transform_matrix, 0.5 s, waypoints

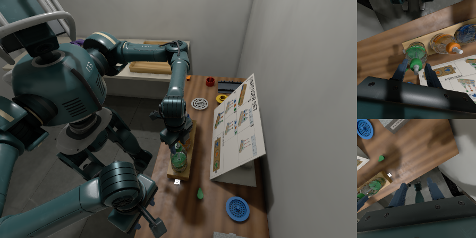R 500 -238 1105, 0 1 -100, -8 -100 -1, 52. L 473 21 1040, 1 0 -100, 28 96 0, 44. Base. Camera 661 -300 1624, -31 57 -76, 90 43 -5
right matrix: 0.997 -0.077 0.002 0.500 -0.077 -0.997 0.007 -0.238 0.001 -0.007 -1.000 1.105; gripper: 0.052
left matrix: -0.960 0.279 0.006 0.473 0.279 0.960 0.000 0.021 -0.006 0.002 -1.000 1.040; gripper: 0.044
base: 0.000 0.000 0.000

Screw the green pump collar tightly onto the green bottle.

right matrix: 0.997 -0.077 0.002 0.500 -0.077 -0.997 0.007 -0.238 0.001 -0.007 -1.000 1.104
left matrix: -0.969 0.247 0.005 0.473 0.247 0.969 0.001 0.021 -0.004 0.002 -1.000 1.040; gripper: 0.026
